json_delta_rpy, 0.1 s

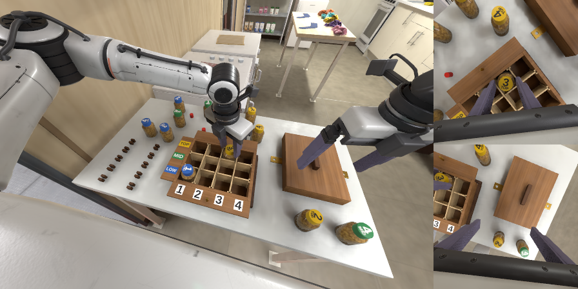R 397 -199 188, 11 2 -99, 21 -98 0, 128. L 457 55 88, 15 -9 -98, -50 -87 0, 51. Base. Head 15 51. Camera 144 20 499, 61 16 -78, 26 -97 0

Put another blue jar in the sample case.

{"left": {"position": {"x": 1.9, "y": 9.0, "z": 9.0}, "rotation": {"roll": 0.2, "pitch": 0.3, "yaw": 0.0}}}
